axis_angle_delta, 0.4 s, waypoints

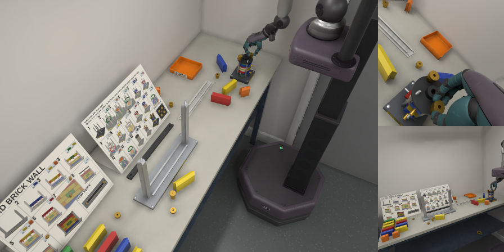R 383 -123 152, 0 1 -100, 97 24 0, 14, tips 15 33 124, 25 60 125, 6 64 124, -10 43 56, -22 42 51. Base. Camera -60 1315 1258, 33 -56 -76, -86 -51 0

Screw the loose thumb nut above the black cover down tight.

position: 0.2 0.0 0.0; rotation: -0.02 0.00 -1.00 45.9; gripper: 0.0; thumb: 0.4 2.9 -1.3; index: -0.3 -1.3 -0.5; middle: 0.0 -1.0 -0.5; ring: 0.0 0.0 0.0; little: 0.0 0.0 0.0
base: 0.0 0.1 0.0
